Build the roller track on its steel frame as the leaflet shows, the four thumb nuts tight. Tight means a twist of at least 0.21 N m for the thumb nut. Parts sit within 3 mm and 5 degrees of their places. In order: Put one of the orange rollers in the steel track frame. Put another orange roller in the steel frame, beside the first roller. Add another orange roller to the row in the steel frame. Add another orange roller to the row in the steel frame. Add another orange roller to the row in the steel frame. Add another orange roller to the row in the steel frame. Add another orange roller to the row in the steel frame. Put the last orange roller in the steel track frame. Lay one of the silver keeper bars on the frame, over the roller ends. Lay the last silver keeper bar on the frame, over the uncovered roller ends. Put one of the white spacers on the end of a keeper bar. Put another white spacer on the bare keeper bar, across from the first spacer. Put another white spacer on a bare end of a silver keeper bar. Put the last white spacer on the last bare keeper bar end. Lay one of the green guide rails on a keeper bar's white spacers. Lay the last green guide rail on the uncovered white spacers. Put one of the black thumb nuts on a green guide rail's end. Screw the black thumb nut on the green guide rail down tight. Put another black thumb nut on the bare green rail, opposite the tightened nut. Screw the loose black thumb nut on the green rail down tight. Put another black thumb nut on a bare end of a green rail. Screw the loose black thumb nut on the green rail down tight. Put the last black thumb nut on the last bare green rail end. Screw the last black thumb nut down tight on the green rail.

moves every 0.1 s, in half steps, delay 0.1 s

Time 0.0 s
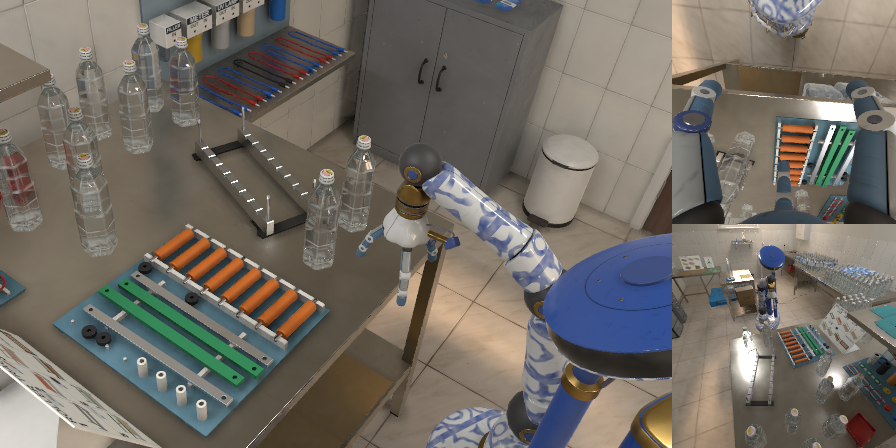C541 R552738491501600500413501450142t500418647i571541647m429541647e615716459

hold
R500498500
R500490500e500490500
R500480500e500480500
R500472500e502470500
R500464500e500464500
R500454500e498460501
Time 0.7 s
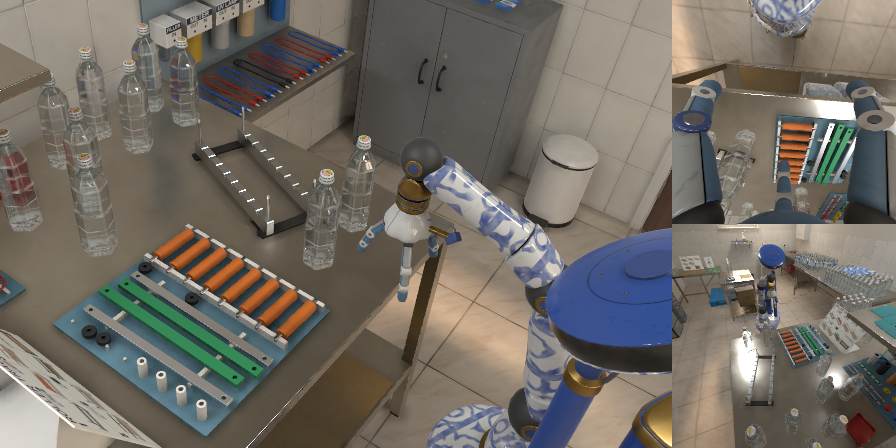C541 R552734491501600500413501450142t500418647i571541647m429541647e615712459

R500446500e493460502
R500452500e496460501
R500460500e500460500
R500460500e500458500
R502458500e500458500
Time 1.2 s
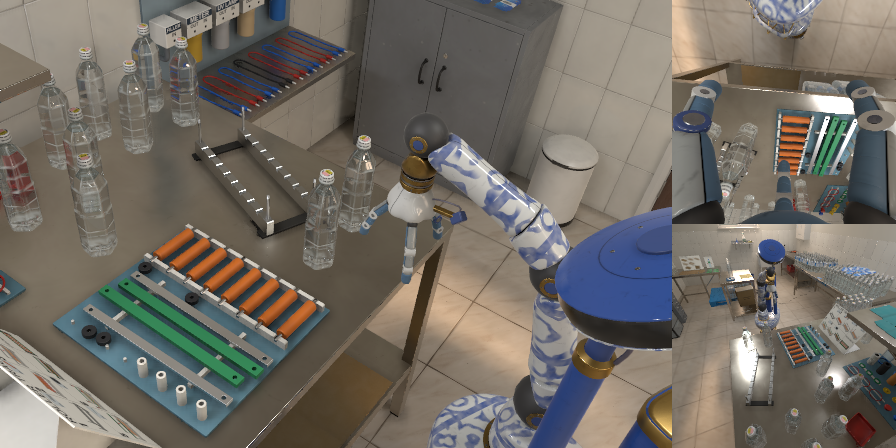C541 R552722491501600500413501450142t500418647i571541647m429541647e614701459

R500456500e500458500
R500456500e500458500
R500458500e500456500
R500458500e500458500
R500458500e500458500
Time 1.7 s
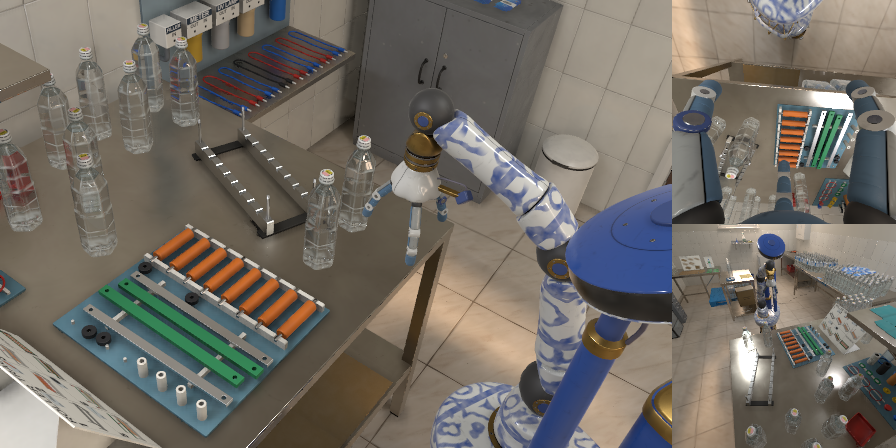C541 R552710491501600500413501450142t500418647i571541647m429541647e614690459

R500460500e502458499
R500458500e500458500
R500456500e500458500
R500460502e500458500
R502460500e502458499
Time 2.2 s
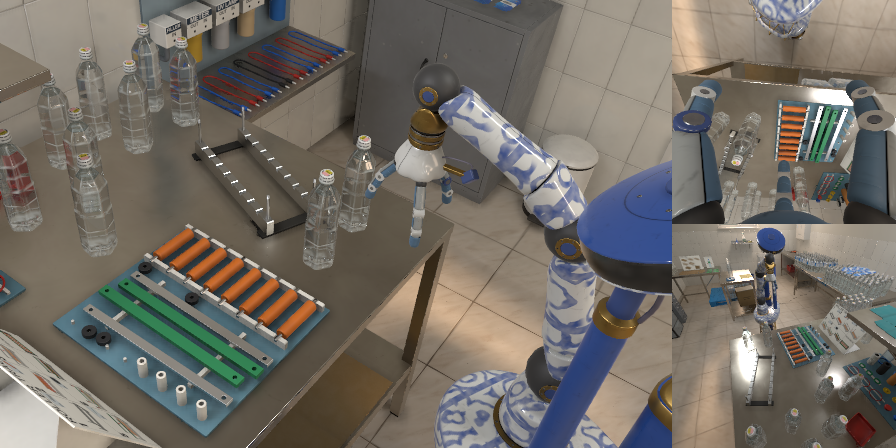C541 R552699491501600500413501450142t500418647i571541647m429541647e614679459

R502458500e500458500
R500458500e500458500
R500458500e500458500
R500458500e500458500
R500458500e500458500
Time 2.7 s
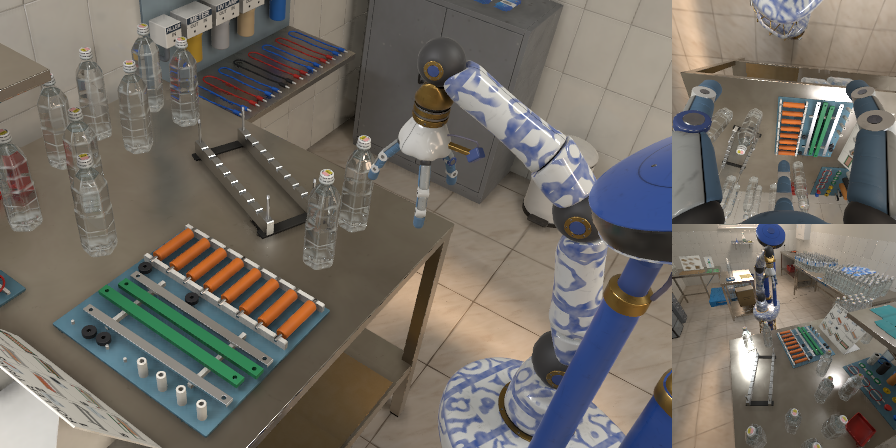C541 R552688491501600500413501450142t500418647i571541647m429541647e614667459

R500458500e500458500
R500460500e502458500
R500464500e505456497
R500474500e507460496
R500482500e505474497
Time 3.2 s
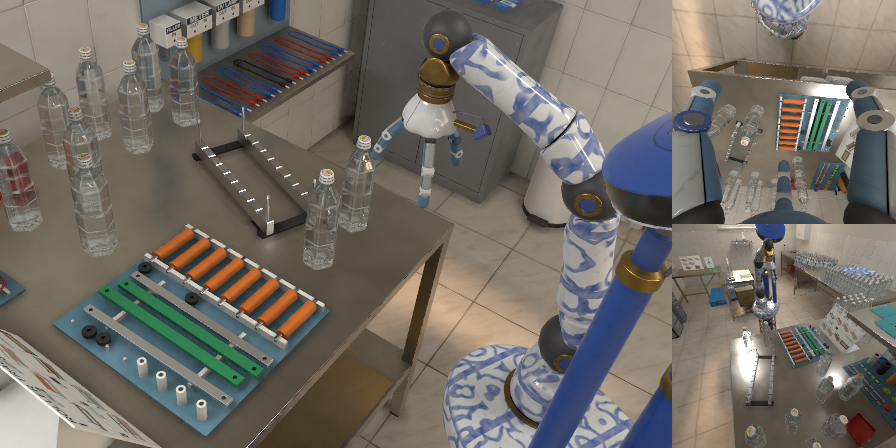C541 R552677491501600500413501450142t500418647i571541647m429541647e615654459

hold
R500498500
hold
hold
R489518495500504500500t500503500i498499500m502499500
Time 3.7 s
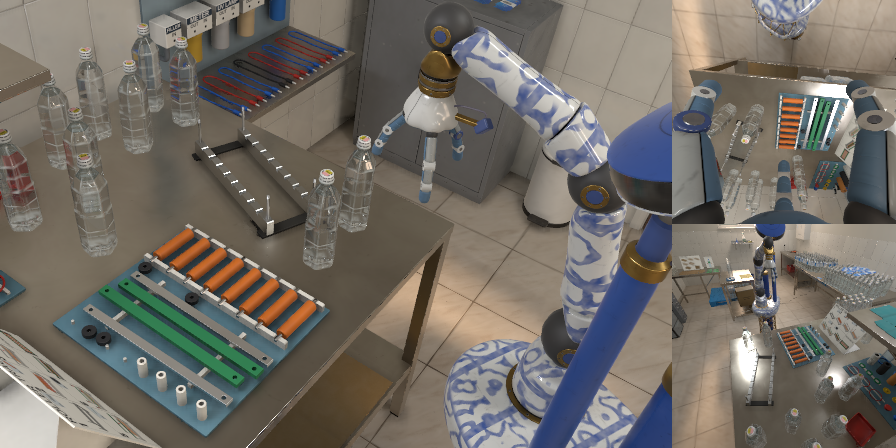C541 R552675491501600500413501450142t500418647i571541647m429541647e615653458

R471540491500512500500t500508500i493496500m507496500
R453568482500522500500t500512500i490494500m510494500
R438590478500530500500t500510500i491495500m509495500
R430602474500540502500t500508500i491495500m509495500
R426606473500546502500t500506500i491495500m509495500
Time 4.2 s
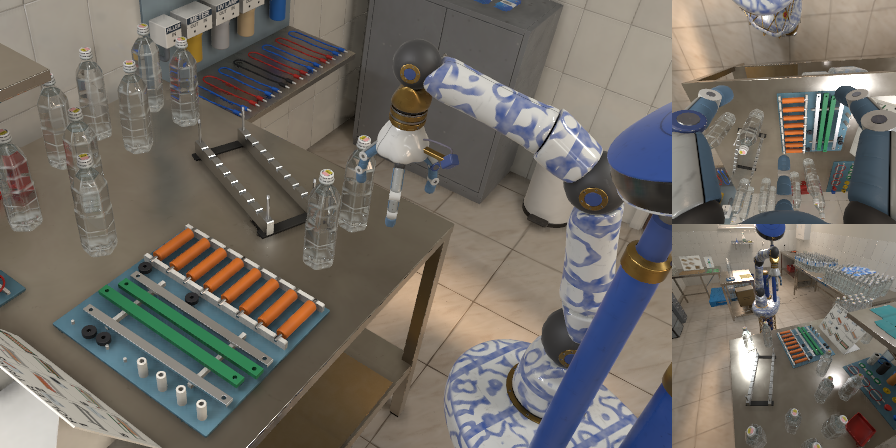C541 R541692487502600500406502467121t500431647i560534647m440534647e613653458

R426608473500552502500t500505500i491495500m509495500
R424608473500556502500t500506500i491495500m509495500
R425608471501558502500t500507500i491495500m509495500
R425608471501560502500t500508500i491494500m509494500
R424610473499560504500t500508500i490494500m510494500
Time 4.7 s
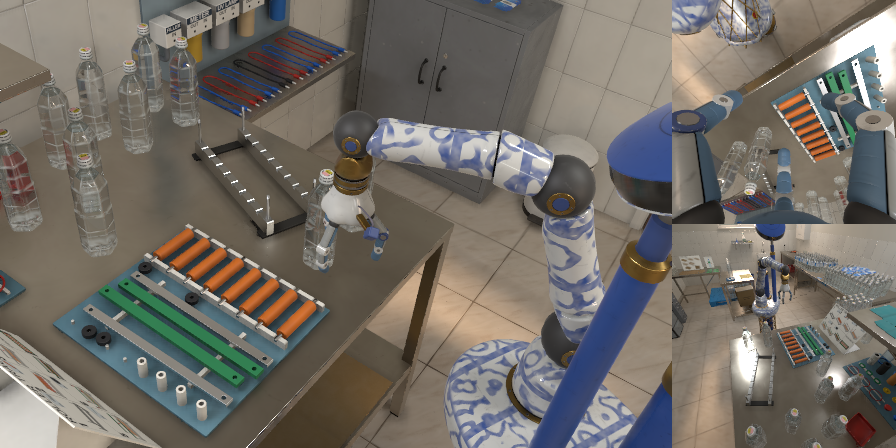C541 R521721480502600500401502516093t500442647i546527647m454527647e601656458

R424610473499560504500t500508500i490494500m510494500
R424610473500560502500t500508500i490494500m510494500
R426606473500558502500t500508500i495497500m505497500
R424610473501554504500t500511500i495497500m505497500
R424608473501548504500t500512499
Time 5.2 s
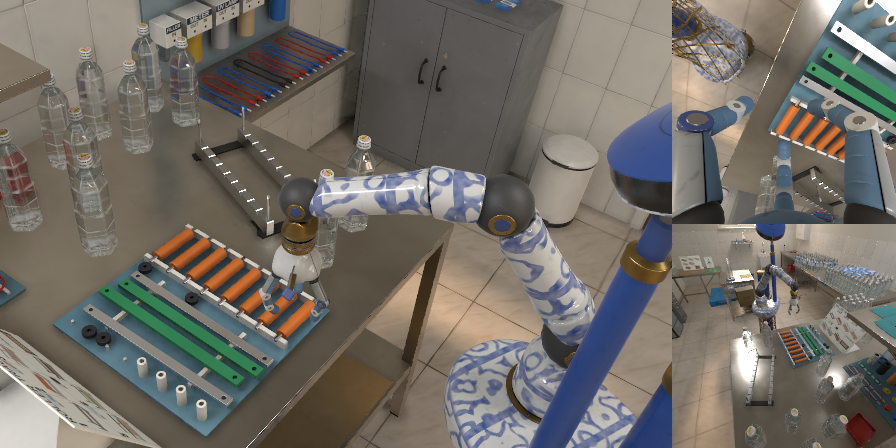C541 R502751473502600500424502565066t500454647i534519647m466519647e580667457

R426606473499542504500t500506498i490494497m510494497
R432600476499536504500t500502500i499499500m501499500
R447576480501526502500t500503500i496498499m504498499
R466550487501516502500t500502501i503502501m497502501
R483524494
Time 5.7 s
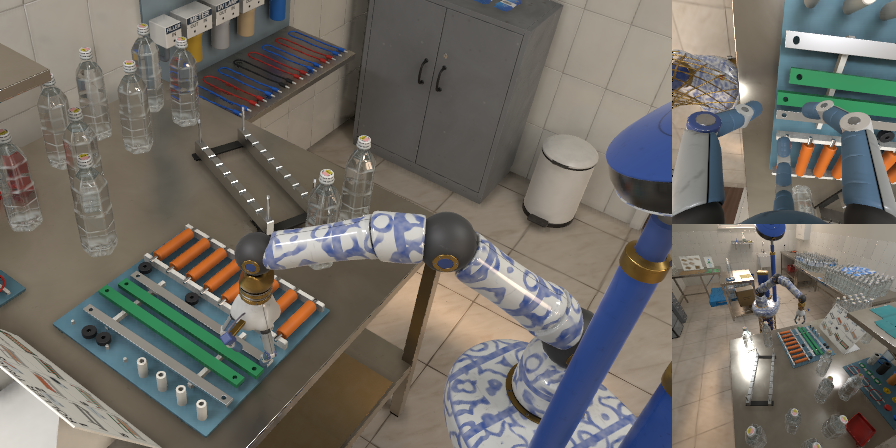C541 R485776467501600500449500586050t500465646i528516646m472516646e560687454

R494508499
hold
hold
hold
hold
B501498501
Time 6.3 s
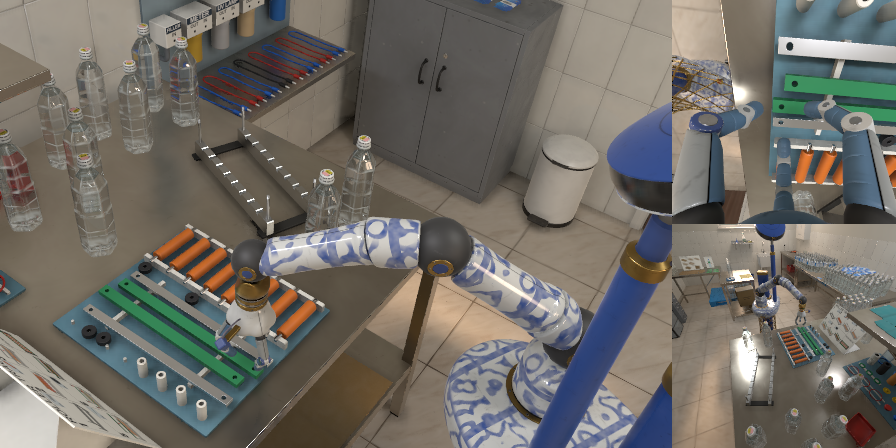C541 R484777467500600500450500586053t500465647i530517647m470517647e560688454

B505493505
B511486510
B518479515
B523472521
B528466525
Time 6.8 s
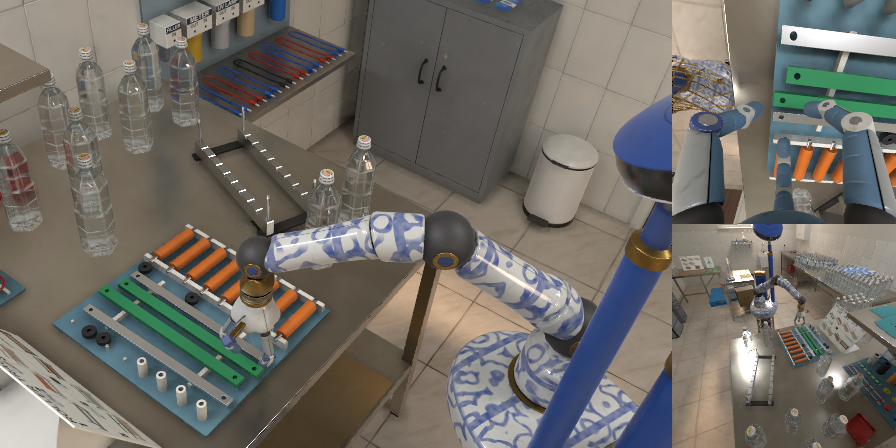C541 R487778471500600500446500584053t500465647i530517647m470517647e563688461

B533461529
B537456533
B540452536
B543449538
B545447539
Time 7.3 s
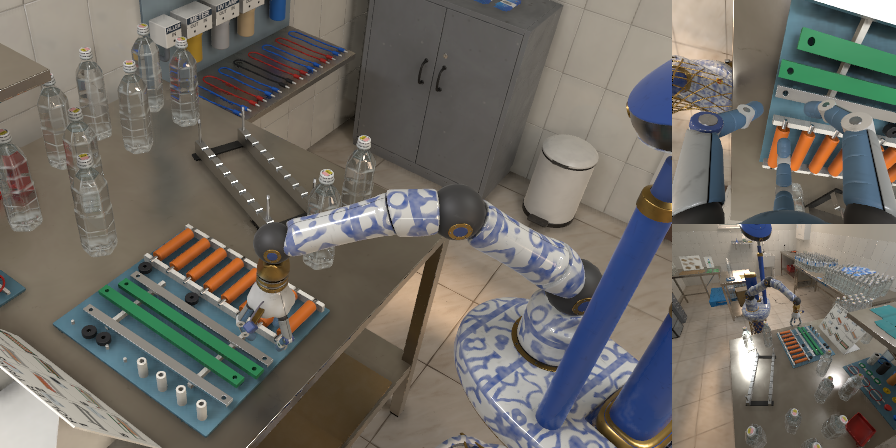C541 R493777480500600501437500577053t500465647i530517647m470517647e569688477

B545447539
B545447539
B545447539
B543449537
B539453535
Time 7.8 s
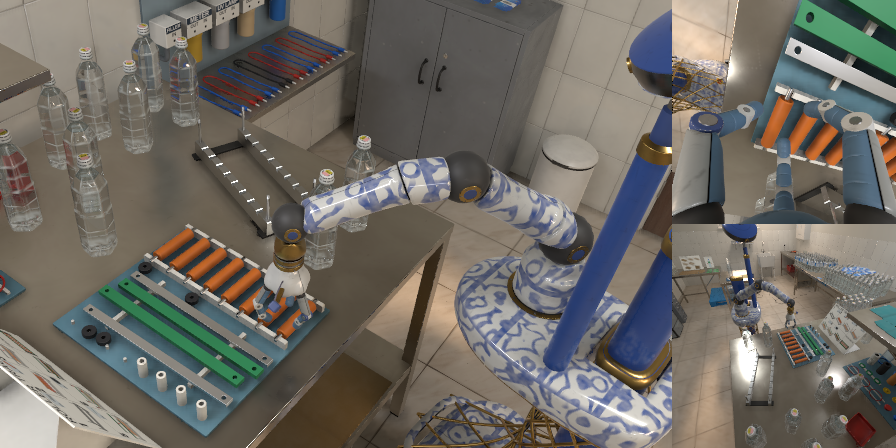C541 R500777496500600500425500567053t500465647i530517647m470517647e576688507

B535457531
B531462528
B526468523
R499500498 B521475518
B515482513
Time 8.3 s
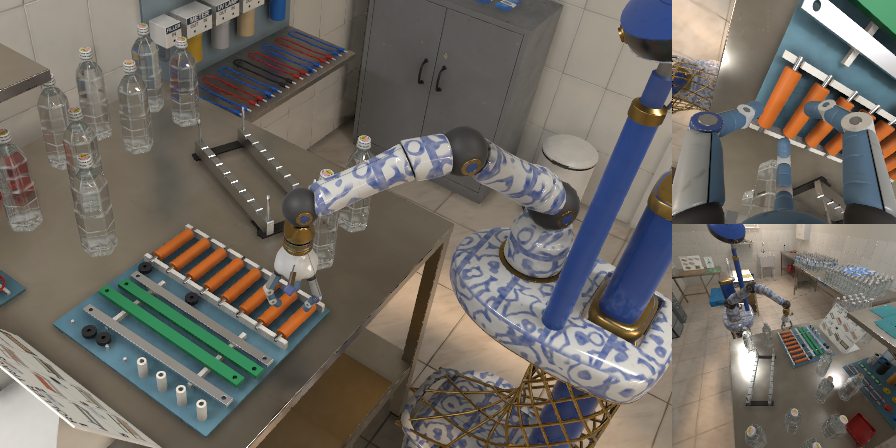C541 R503777505500600500420500560053t500465647i530517647m470517647e578688522

B509489508
hold
hold
hold
hold
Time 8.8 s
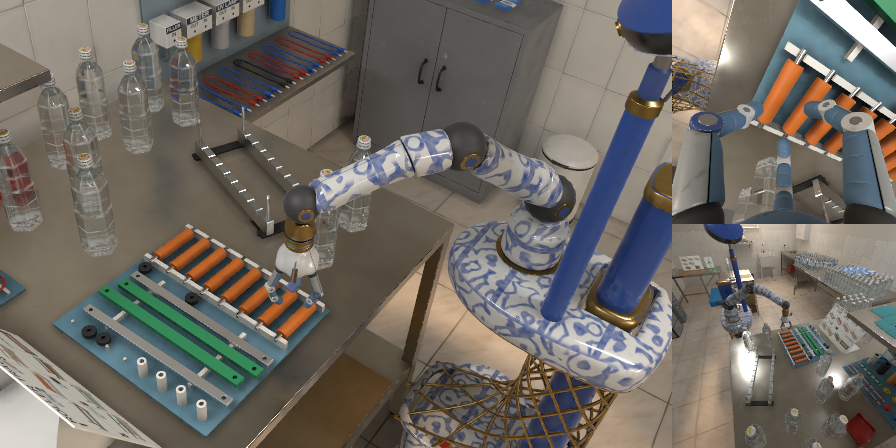C541 R503777506500600500418500558053t500465647i530517647m470517647e578688526

R502514499
R504530493
R504536493
R503532497498498501500
R502520499
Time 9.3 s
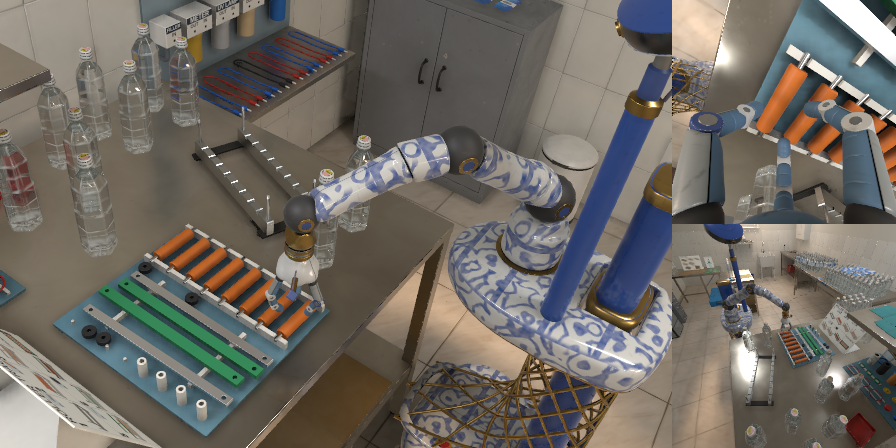C541 R504783505500600500418500558053t500465647i530517647m470517647e577689525

R502506500500500500500
hold
R500498500
hold
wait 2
R500510500
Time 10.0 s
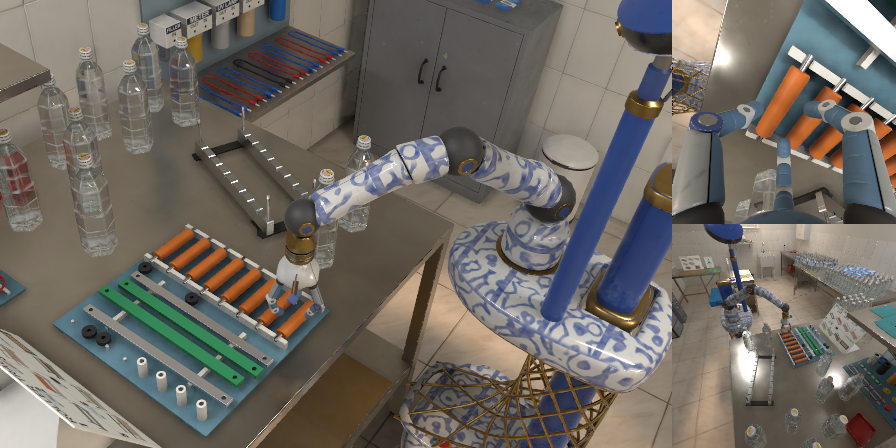C541 R504785505500600500418500557053t500465647i530517647m470517647e577690525

R500522500
R500528500
R500528500
R500526500
R500522502
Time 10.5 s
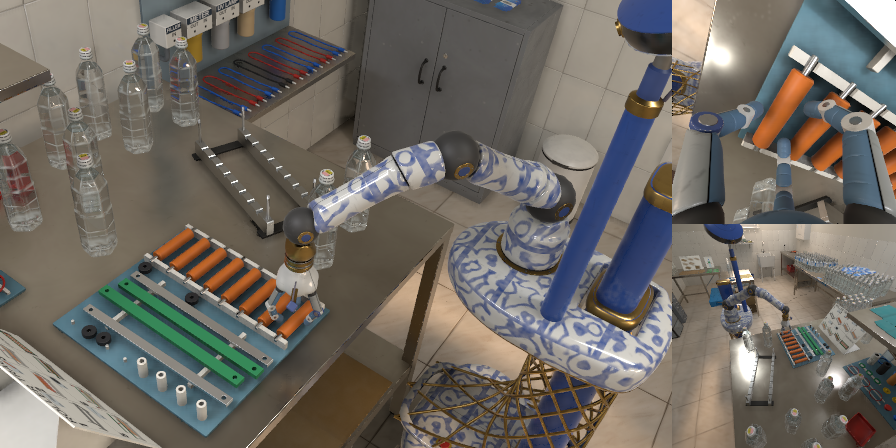C541 R504791505500600500418500557053t500465647i530517647m470517647e575692525

R500512502
R500504500
hold
hold
Rt500503500i497499500m503499500
Rt500509500i492496500m508496500
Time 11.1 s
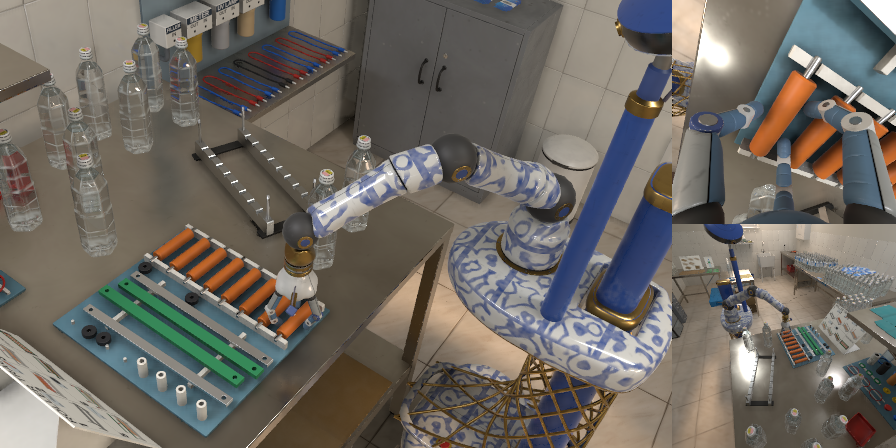C541 R504794505500600500418500557053t500465647i530517647m470517647e575694525

Rt500512500i489494500m511494500
Rt500512500i489494500m511494500
Rt500505498i494496497m506496497
Rt500514493i485490491m515490491
Rt500522488i476484483m524484483
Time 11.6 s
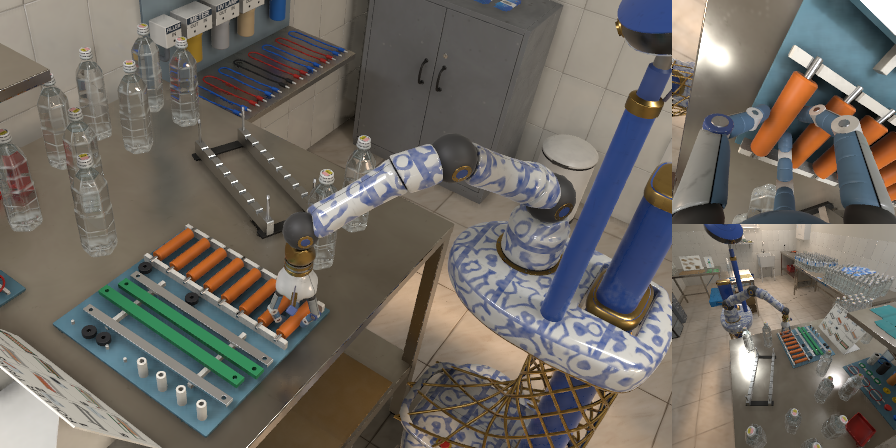C541 R504794505500600500418500557031t500474647i518513645m482513645e575694525

hold
Rt500525488i482484487m518484487
Ri488486492m512486492
hold
Ri488486491m512486491
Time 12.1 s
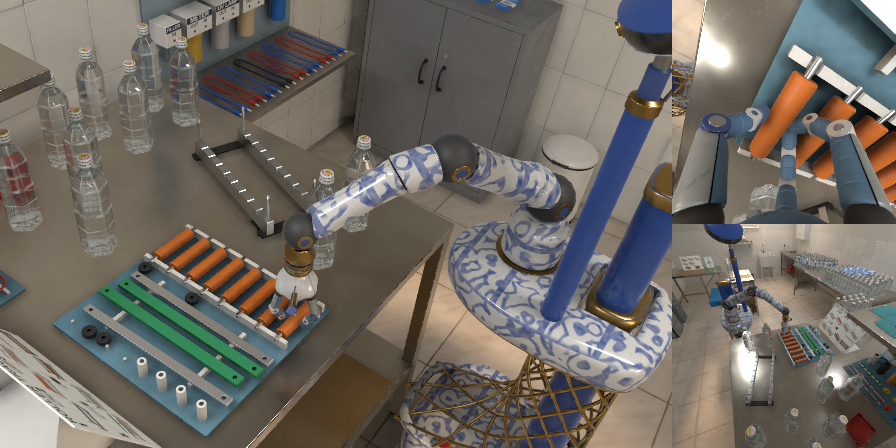C541 R504794505500600500418500557018t500474647i506511641m494511641e575694525

hold
R500496500
R502480500
R502458500
R509428506500504498500
R517406513500510498500
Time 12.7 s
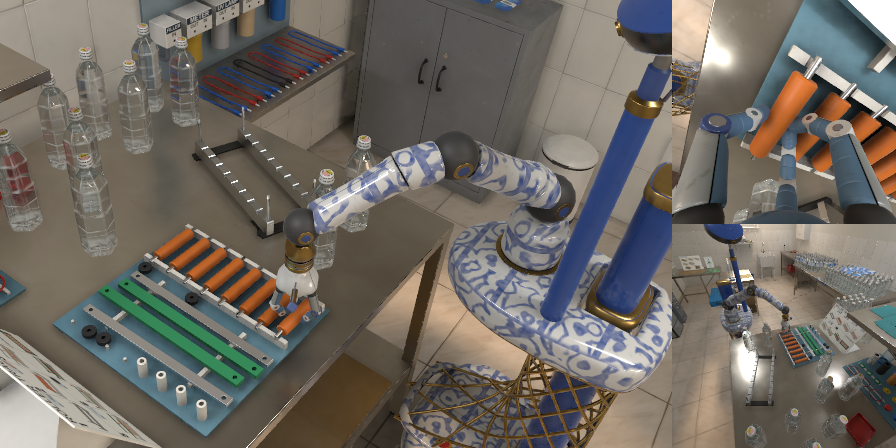C541 R504788505500600500418500558018t500474647i506511641m494511641e577689526

R535396523502516499500
R551396534502520499500
R569408544501522496500
R581420554501524496500
R590434560503526497500
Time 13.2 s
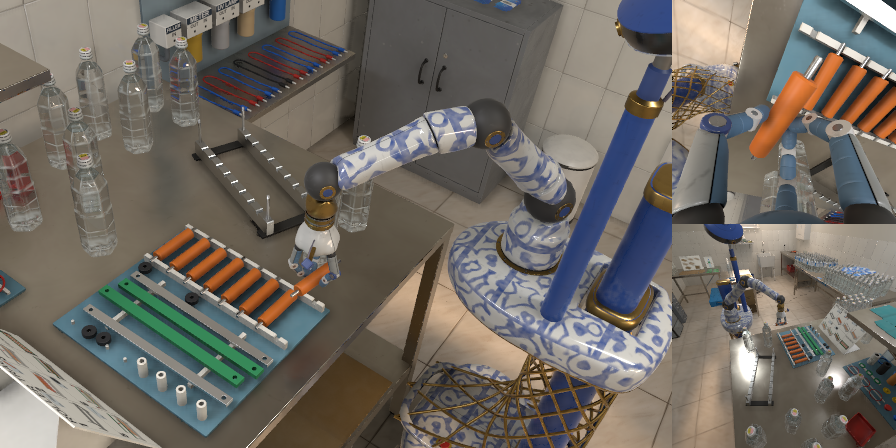C541 R517762514501600501429500570018t500474647i506511641m494511641e594670532

R597442564503528495500
R601452567503528495500
R601460567503528495500
R605468568503528495500
R605474568503528495500
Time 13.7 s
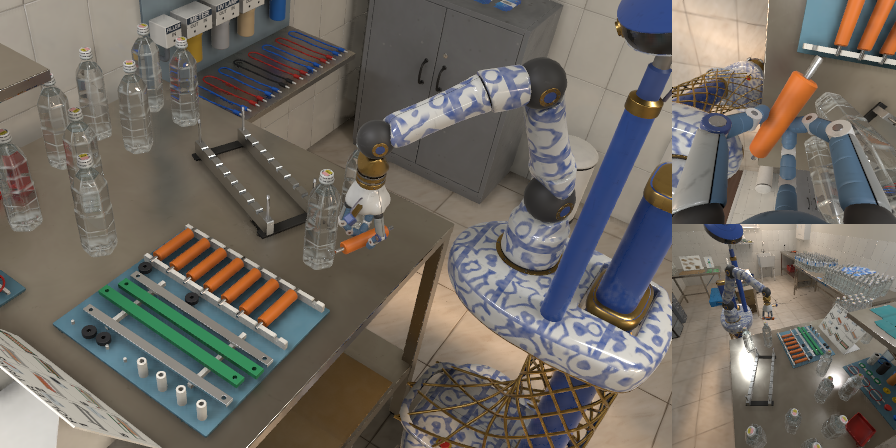C541 R540749529503600502446500584018t500474647i506511641m494511641e614657541

R604478570503526497500
R606482570503524497500
R603486567503520495500
R594492561503516495500
R573496547503512497500e570504541
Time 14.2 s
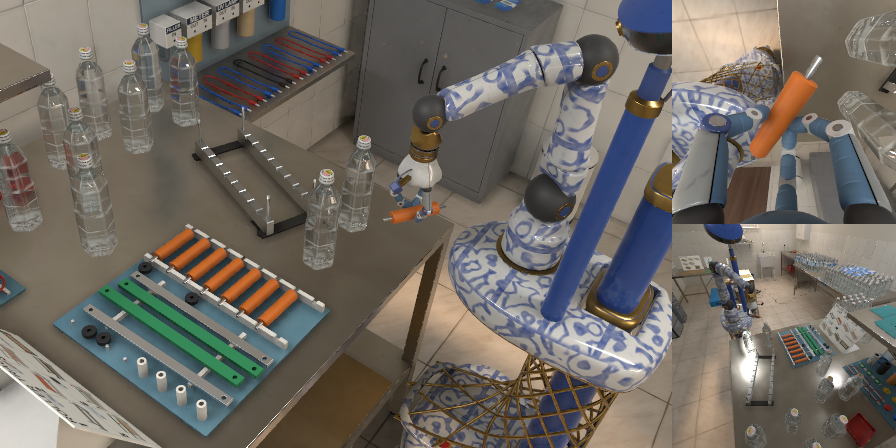C541 R568744546505600503466499594018t500474647i506511641m494511641e641651555

R548498531
R523498516
hold
R502500500
hold
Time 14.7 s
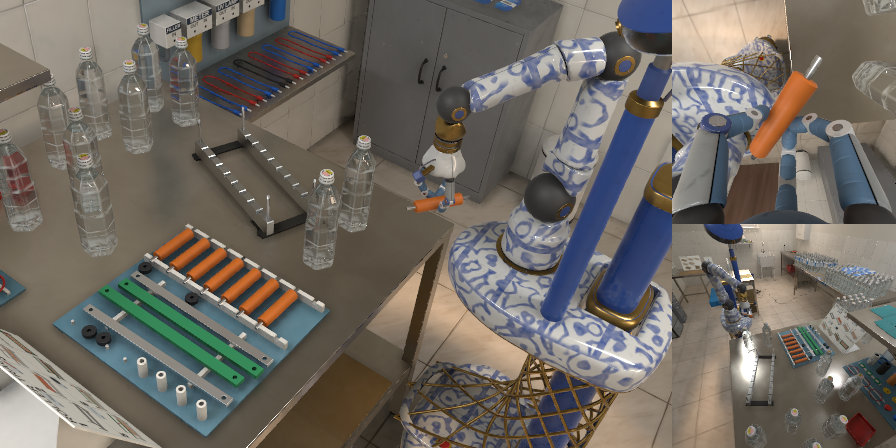C541 R580743554506600504471498596018t500474647i506511641m494511641e652652562

hold
B500497504
R500498500500502500500 B499491511
B498485518
B497480525
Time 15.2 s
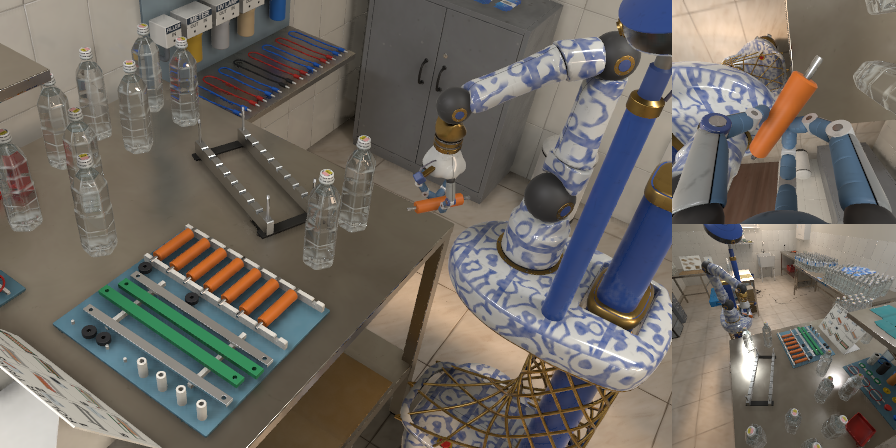C541 R581743554506600504470498596018t500474647i506511641m494511641e653652563

R500500500 B497475533
B497469540
B496464546
B495460551
B495455557
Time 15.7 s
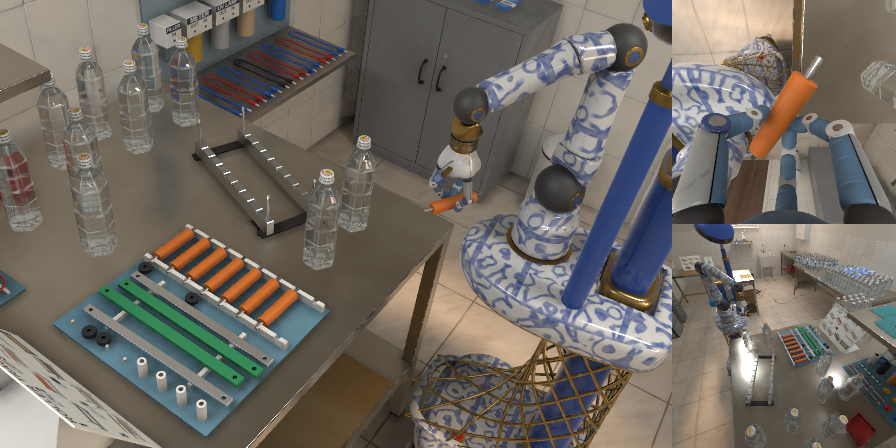C541 R590743555506600505459498591018t500474647i506511641m494511641e660652573

B495452561
B495450563
B495447567
B496446568
B495445571
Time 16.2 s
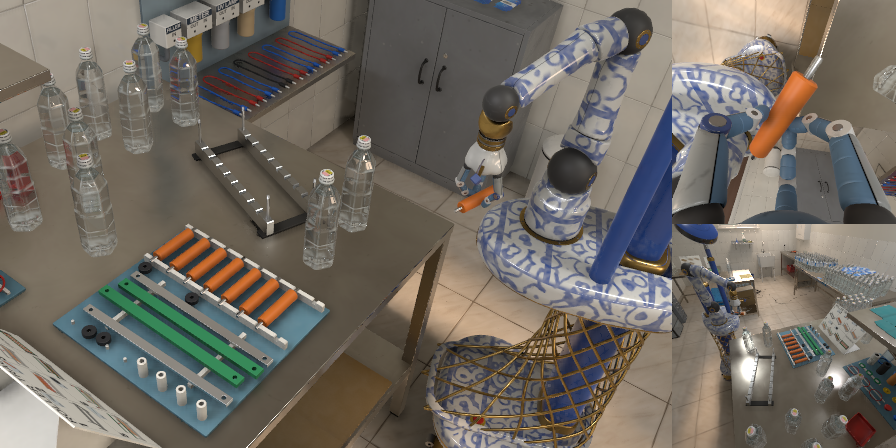C541 R605743561504600506439498579018t500474647i506511641m494511641e669652594

B495446569
B495446569
B495448567
B495449565
B496452560
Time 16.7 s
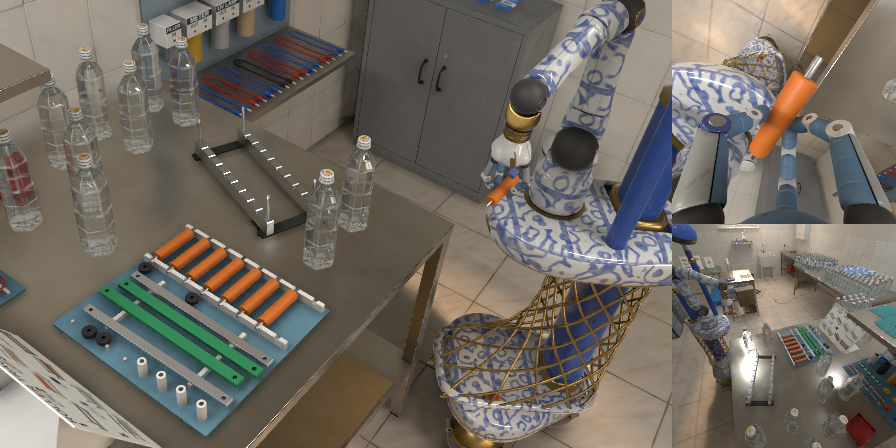C541 R620743571503600507421498561018t500474647i506511641m494511641e673652619

B496455556
B495459553
B496464547
B496468540
B497474533
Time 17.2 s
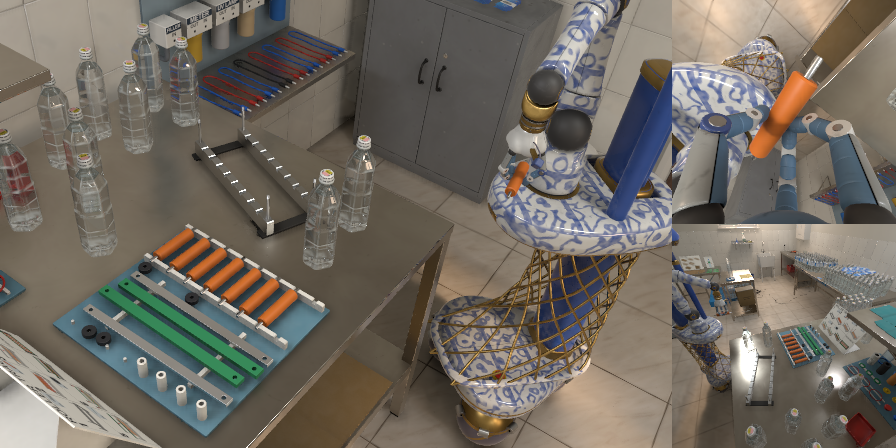C541 R630743582501600508410498543018t500474647i506511641m494511641e671652643

B497479526
B498485519
B499492511
B500496506
B502493508
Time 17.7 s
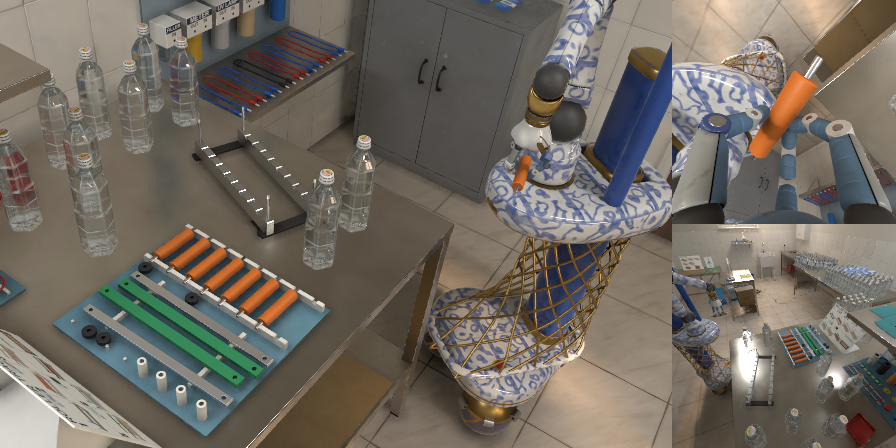C541 R633743587500600507407498536018t500474647i506511641m494511641e670652649

B506484517
B511474529
B515465541
B519457551
B523450558
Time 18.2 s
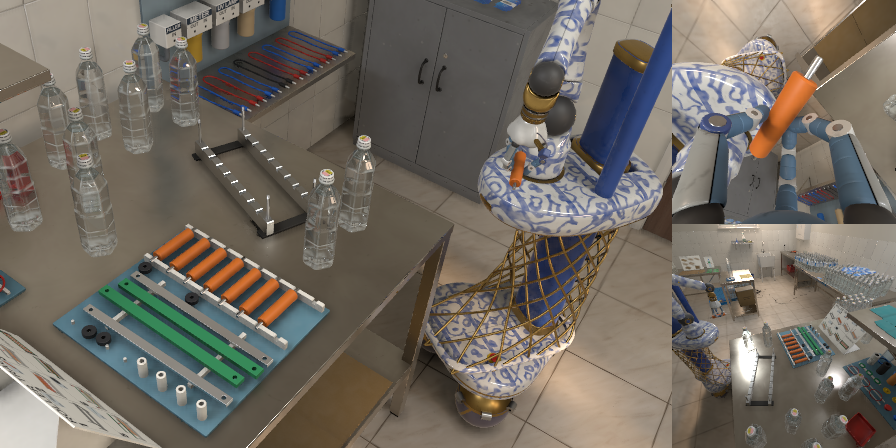C541 R631743591500600508404498528018t500474647i506511641m494511641e662652656

B525444565
B527440570
B528438572
B528439571
B528441570
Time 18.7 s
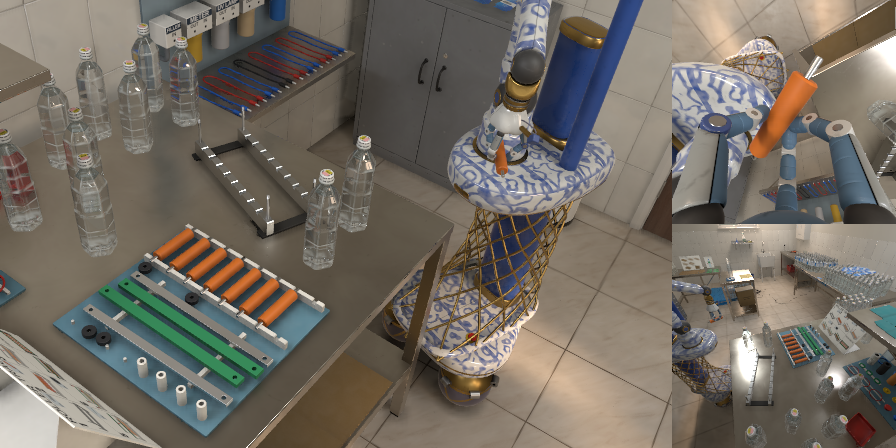C541 R621743602498600507400498504018t500474647i506511641m494511641e636652673

B527443567
B523448561
B519455552
B516461544
B513470534
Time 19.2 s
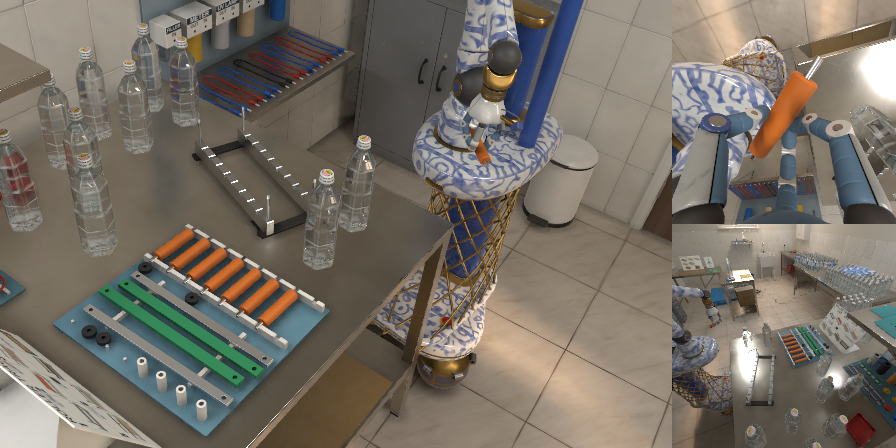C541 R609743611496600507402498480018t500474647i506511641m494511641e607652683

B509480523
B504491511
hold
hold
hold
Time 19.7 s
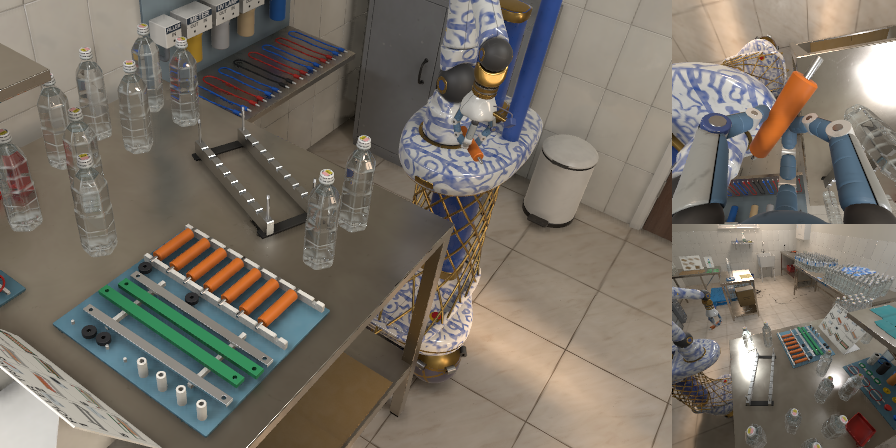C541 R605743612496600506404498473018t500474647i506511641m494511641e598652684

R476502506500502500500
R451506514500506500500
R417512524500512502500
R391516530501518504500
R376518533501522504500
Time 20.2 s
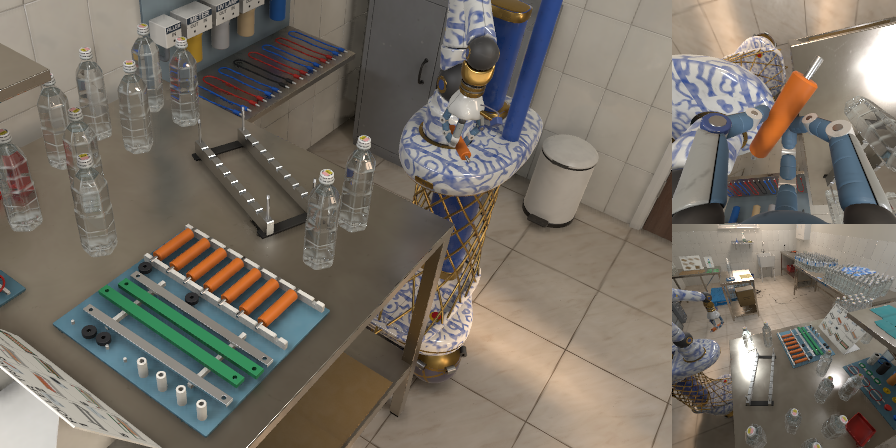C541 R595745615496600506403498478018t500474647i506511641m494511641e597653688

R372518533501524504500e500500500
R369520537503526505500e502498486
R369520537502530507500e506494468
R369520535502532509500
R371522535502532509500
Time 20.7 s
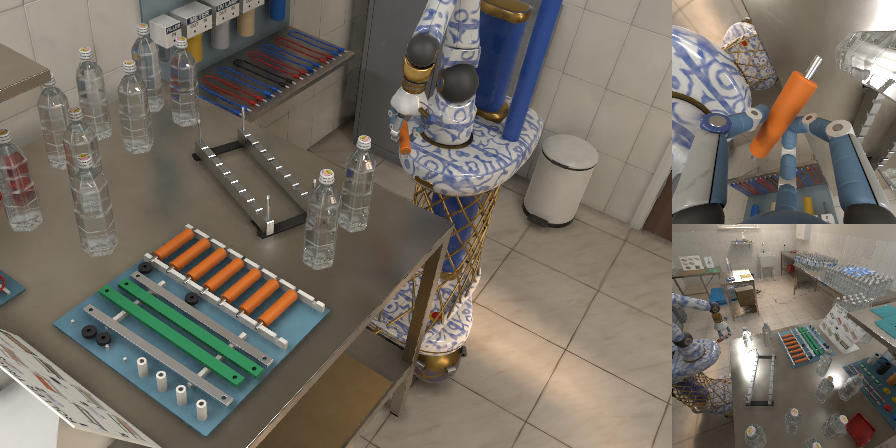C541 R562750625496600509400496501018t500474647i506511641m494511641e598652685

R369522535500534508500
R367522534499534510500
R365522536501534511500
R367522534501534511500
R367522536501536511500
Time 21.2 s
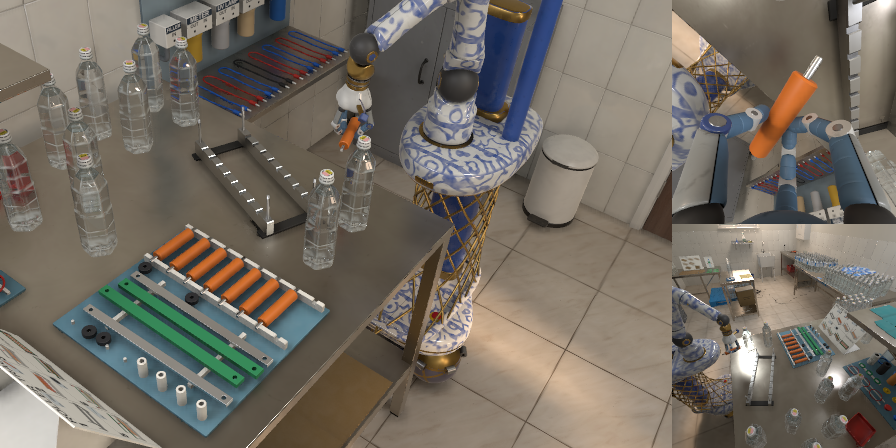C541 R528756635494599511405491531018t500474647i506511641m494511641e597654656

R367524536501536511500
R367526536499534510500
R369528535499532510500
R369528535499530510500
R369530535499530510500
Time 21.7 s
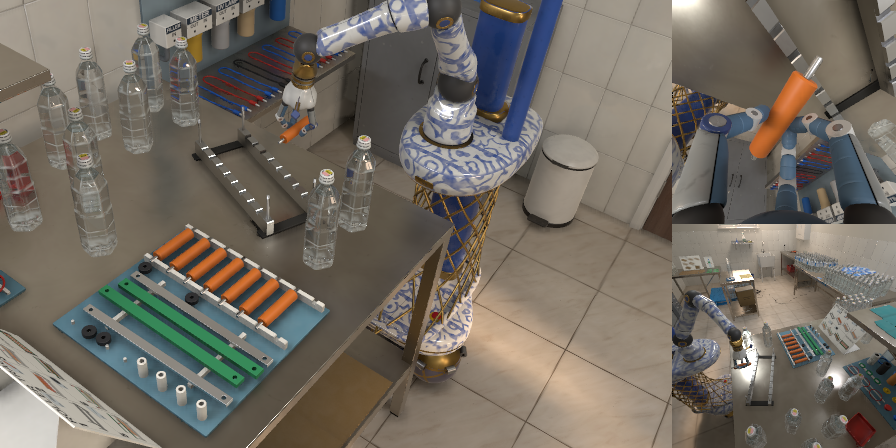C541 R493763646492599515421484559018t500474647i506511641m494511641e574669635

R369534535498528510500
R374538534498524508500
R379542531498520508500
R390546528498518508500
R420546521499514506500
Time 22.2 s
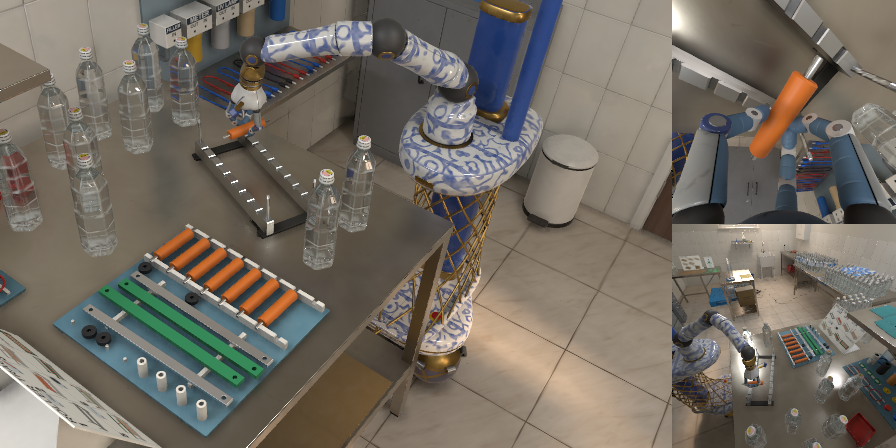C541 R457774656490598517440480578018t500474647i506511641m494511641e540697639

R454538511499508506500
R479522503
R494508499
hold
hold
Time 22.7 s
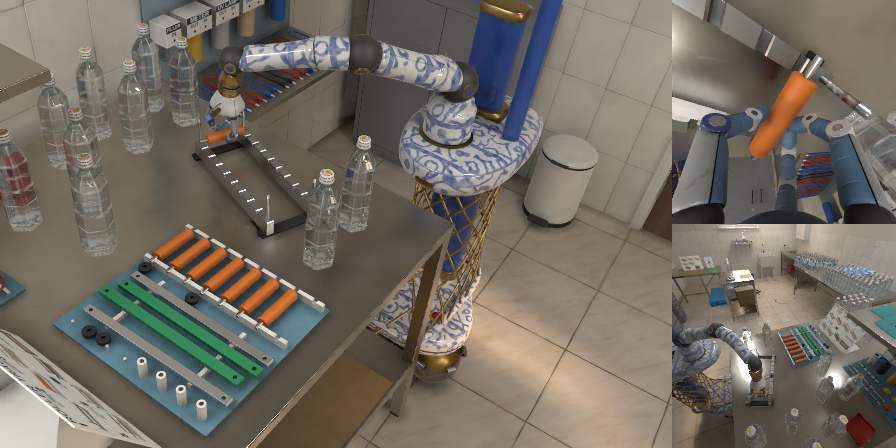C541 R448781659489598517445479581018t500474647i506511641m494511641e535704642

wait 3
R500498498
hold
hold
R500498500
hold
R500500500
R503510503
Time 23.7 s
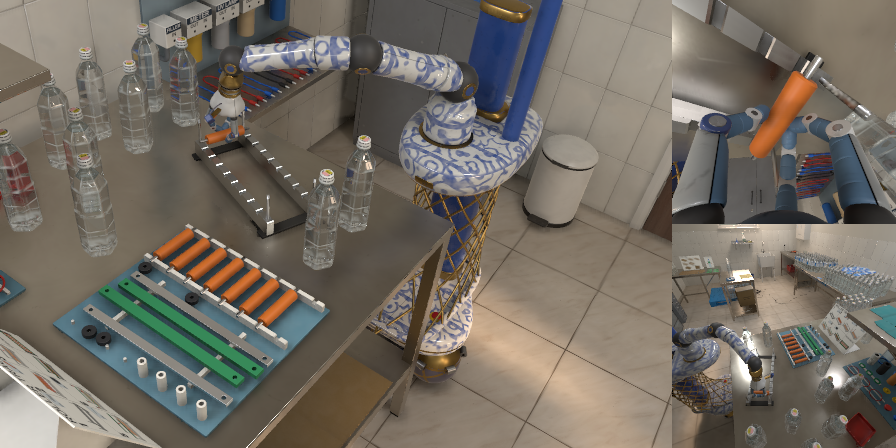C541 R448780659488598517445479581018t500474647i506511641m494511641e536703641

R509520506
R509524506
R505524503
R501522502
R502518500
